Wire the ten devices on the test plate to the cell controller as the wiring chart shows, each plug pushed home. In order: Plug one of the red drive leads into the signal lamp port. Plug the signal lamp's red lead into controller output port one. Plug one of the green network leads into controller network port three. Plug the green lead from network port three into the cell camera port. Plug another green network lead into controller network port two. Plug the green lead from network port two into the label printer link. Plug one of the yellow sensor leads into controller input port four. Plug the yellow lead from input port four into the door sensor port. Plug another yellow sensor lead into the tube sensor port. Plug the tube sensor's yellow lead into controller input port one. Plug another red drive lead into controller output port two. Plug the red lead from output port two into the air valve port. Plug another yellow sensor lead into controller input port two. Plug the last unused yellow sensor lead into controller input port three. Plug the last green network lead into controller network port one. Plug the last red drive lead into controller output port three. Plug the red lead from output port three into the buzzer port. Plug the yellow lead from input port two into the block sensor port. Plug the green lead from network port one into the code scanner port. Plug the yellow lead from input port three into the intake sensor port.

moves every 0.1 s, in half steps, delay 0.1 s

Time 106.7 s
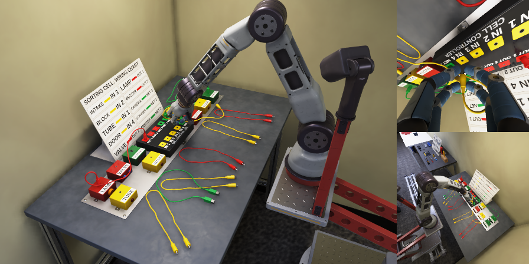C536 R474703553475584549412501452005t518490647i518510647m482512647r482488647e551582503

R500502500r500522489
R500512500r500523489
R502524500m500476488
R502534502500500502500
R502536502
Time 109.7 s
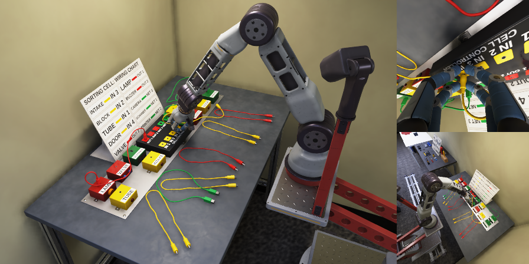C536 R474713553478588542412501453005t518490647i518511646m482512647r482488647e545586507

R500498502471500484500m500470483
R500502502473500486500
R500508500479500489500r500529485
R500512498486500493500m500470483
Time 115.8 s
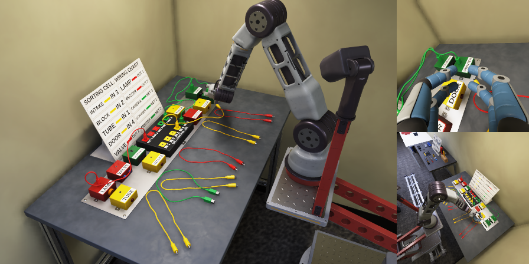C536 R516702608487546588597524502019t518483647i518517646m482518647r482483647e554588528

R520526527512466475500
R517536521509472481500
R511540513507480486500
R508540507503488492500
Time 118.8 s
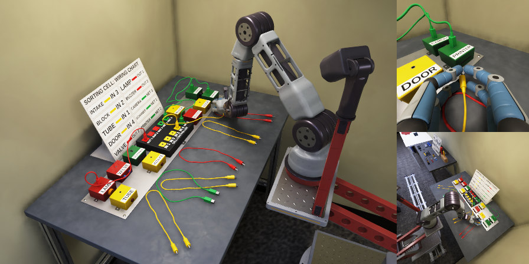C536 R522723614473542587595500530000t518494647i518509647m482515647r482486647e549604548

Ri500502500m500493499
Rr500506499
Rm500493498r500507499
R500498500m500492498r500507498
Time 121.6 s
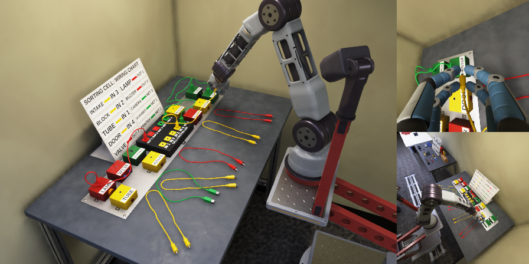C536 R520699615494573568576547456005t518489647i518510647m482512647r482487647e565582527

R496476500474534528500r500519492
R496474500474534528500m500482493
R494474498472534528500m500482492r500519491
R494478498472534528500r500520491
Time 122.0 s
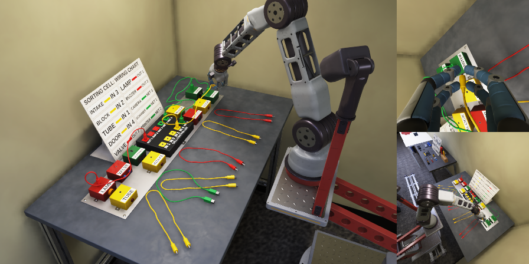C536 R519693615493584554550550430005t518489647i518510647m482513647r482488647e569580525

R492480497474534528500m500481492
R490482497474536528500
R484486495474534528500m500480492r500521491
R478494495474534528500m500480491r500521490
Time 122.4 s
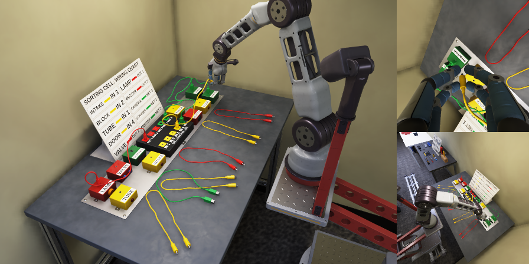C536 R516689613486591540519542411005t518489647i518510647m482512647r482488647e572580526

R476500494474534528500
R472504494474534528500m500479491
R472506492474534528500r500522490
R472506492474534528500
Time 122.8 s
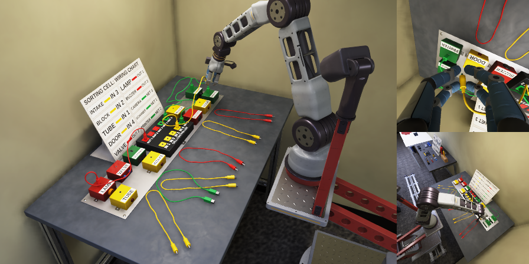C536 R510689612475593527488524404005t518489647i518510647m482512647r482488647e572581529

R472506494474532526500m500478490r500522489
R472512494476530525500r500523489
R478524495483524521500
R484534495487518517500
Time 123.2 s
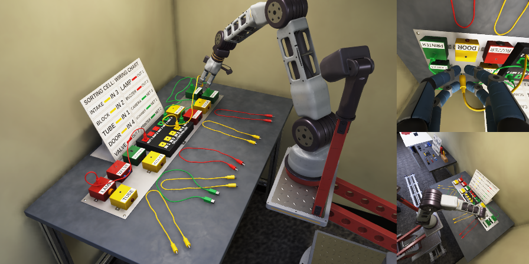C536 R504691610462591518463502407005t518489647i518510647m482512647r482488647e571583533

R492544497491510509500m500477489r500524488
R498546498496504504500
R498536500
R500524500m500476489
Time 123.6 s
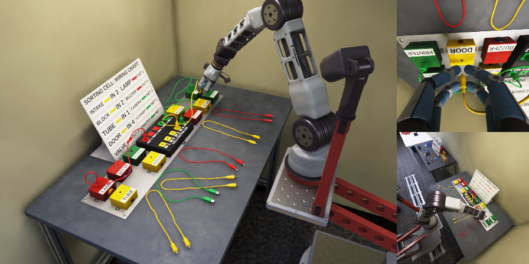C536 R502700609458589515456495410005t518489647i518510647m482512647r482488647e569586537

R500510500r500525488
R500502500m500476488r500525487
hold
Rm500475488r500526487
R500502500
R500514498
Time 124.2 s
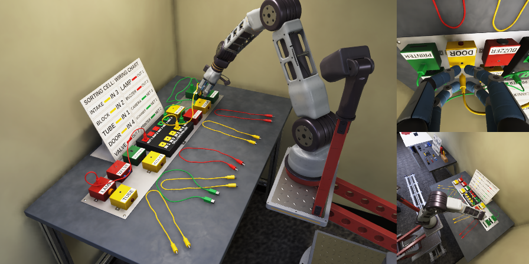C536 R502703609458589515457495410005t518489647i518510647m482512647r482488647e568587539

R498526498m500475487r500527486
R498534498
R500534500m500474487
R500528500
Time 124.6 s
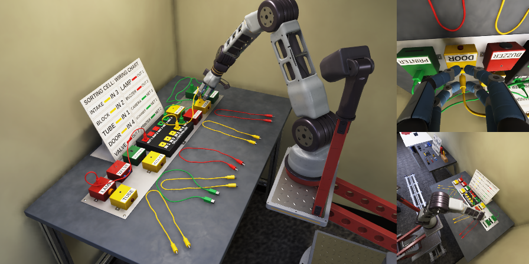C536 R502708609458589515457495410005t518489647i518510647m482512647r482488647e567589541

R500522500498500500500r500528486
R500514500m500474486r500528485
R500510500m500473486
hold
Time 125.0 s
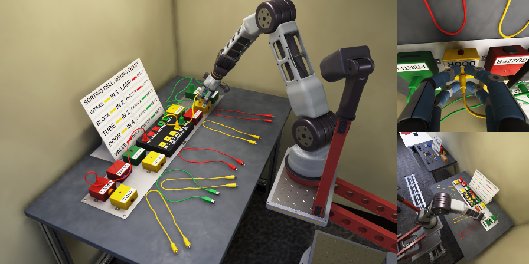C536 R502712609458589515457494410005t518489647i518510647m482512647r482488647e565591543

Rr500529485
hold
Rr500529484
R500504498500498498500m500472486
R498504498495498490500r500530484
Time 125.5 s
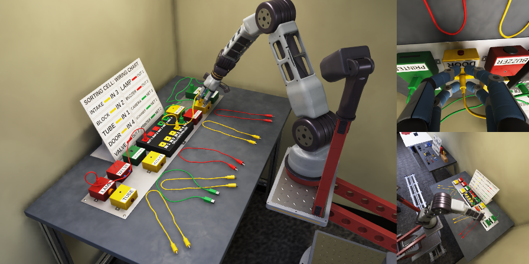C536 R502712609457589515457494410005t518489647i518510647m482512647r482488647e565591543

R498502500489498479500
R498502500486498473500
R500504500486498469500m500471485
R500508500489500477500r500531483
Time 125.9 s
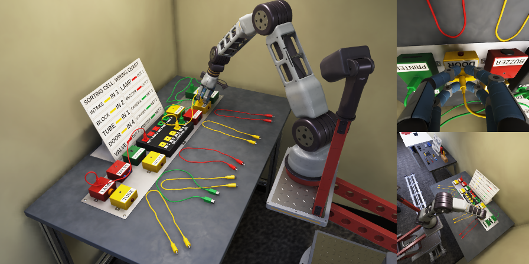C536 R502712609471595508457494410005t518489647i518510647m482512647r482488647e563593544

R502514500
R504518498498500496500
R504522498498500496500
R502522498
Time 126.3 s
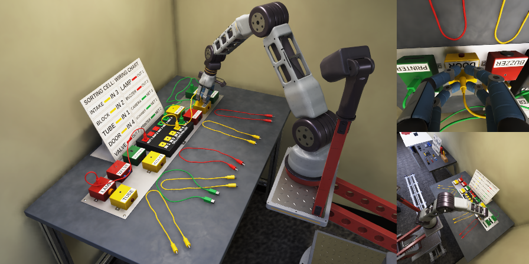C536 R502712609477597505457495410005t518489647i518510647m482512647r482489646e560595545

R502520498m500470484r500531483
hold
Rm500469484
hold
Rr500531484
Rm500468484
R502508498m500468483
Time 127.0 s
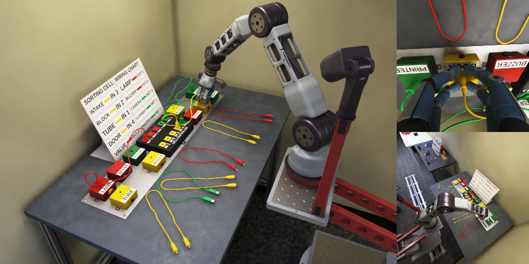C536 R502713610477597505457495410005t518489647i518510647m482512647r482489646e560595546

R500502498t500502500i500498500m500482493r500517494
R500502498t500506500i500495500m500494498r500505499
R500502500m500497499r500502499
Rt500506500i500494500m500498499r500501499
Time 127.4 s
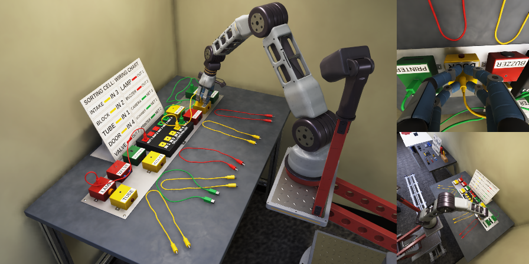C536 R502713609478597505457495410000t518493647i518508647m482513647r482488647e560595545

Rt500497499i500502499m500496499r500503499
Rt500493499i500506499m500498499r500500499
Rt500490499i500509499m500502499r500497499
Rt500489500i500511500m500506499r500493499
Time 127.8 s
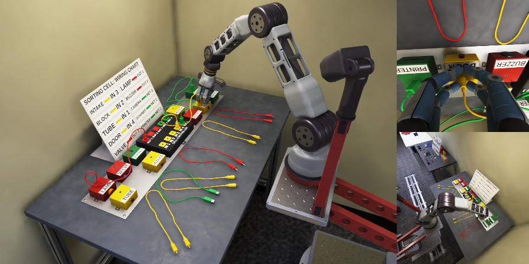C536 R502713609478597504457494410004t518490646i518510646m482514647r482486647e559596546

Rm500507498r500492499
Rm500505499r500495500
Rm500502500r500498501
Rm500500501r500501501
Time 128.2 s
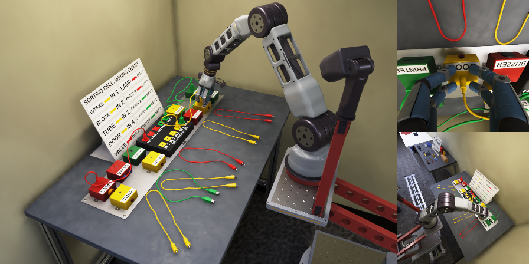C536 R502713609478598504457494410023t518480647i518519647m482520646r482479647e559596546

hold
Rr500501500
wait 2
R500490500
R500478500
R500460500
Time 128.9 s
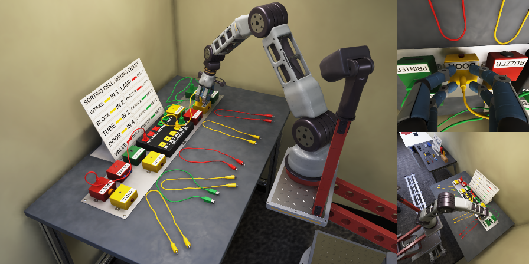C536 R502712609478598504457494410023t518480647i518519647m482520646r482480647e559595545

R500444498
R499434486498500498500
R496438470496502496500
R492452443493504491500
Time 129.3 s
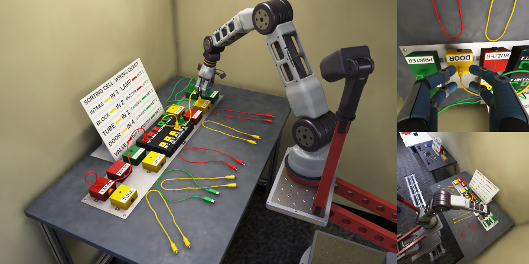C536 R502700607479598504456494410023t518480647i518519647m482520646r482480647e562591541

R489466419489506487500t500502500i500498500m500499500r500502500
R486480401487508485500t500503499i500496499m500497499r500504499
R485488389485508483500t500507498i500489497m500490497r500511497
R484492383483508483500t500501500i500499500m500499500r500501500
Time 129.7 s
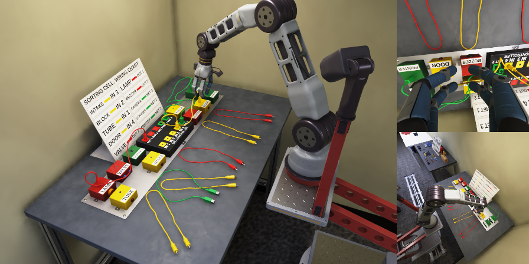C536 R499693588489599497451492413019t518482646i518517646m482518646r482483646e562585531

R484492383483508483500t500499501i500502501r500498501
R486492385483508483500
R484492385483508483500
R484492385483508483500
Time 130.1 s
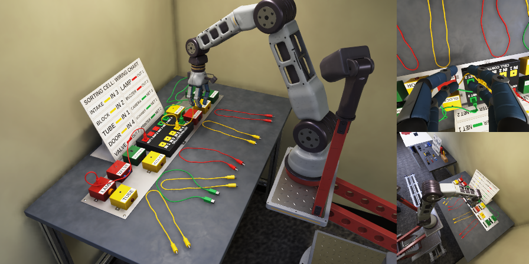C536 R496691562501599486445489418018t518483647i518517647m482517646r482483647e560582522

R484492385483508483500
R484492385483510485500
R484494385483510485500
R484496385483508483500
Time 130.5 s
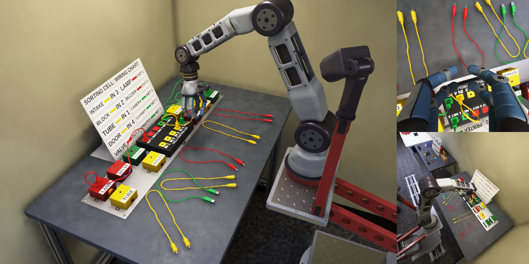C536 R493689537512596474438487423018t518483647i518517647m482518646r482483647e557581514

R483500387483508483500
R483506389483508483500
R483512389483510485500
R481516387483510485500
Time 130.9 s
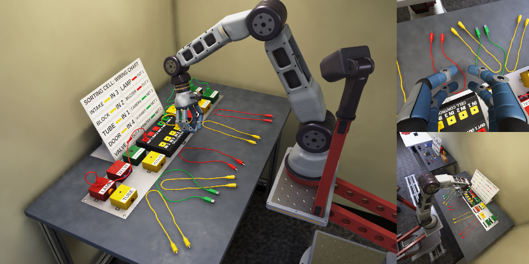C536 R490690512522590462431487428018t518483647i518517647m482518646r482483647e551582508

R483518387483508483500
R483522387481508483500
R481520389483510485500
R481520389483510485500
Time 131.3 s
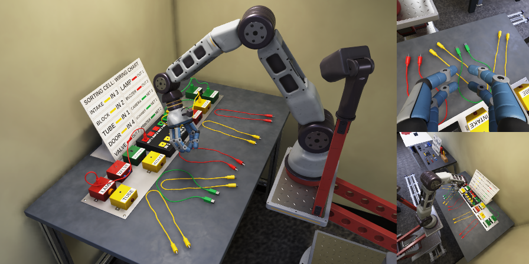C536 R487693486530581450425488435018t518483647i518517647m482518646r482483647e543586502

R483522387483510483500
R483524387483510483500
R483522387483510485500
R483522389483510485500
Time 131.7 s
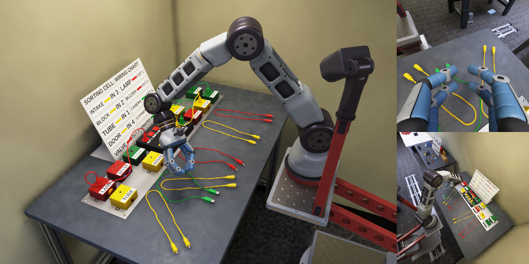C536 R483698461536571439420491441018t518483647i518517647m482518646r482483647e534592494

R483522389483510485500
R481522387483510485500
R481522387483510485500
R483524389483510483500
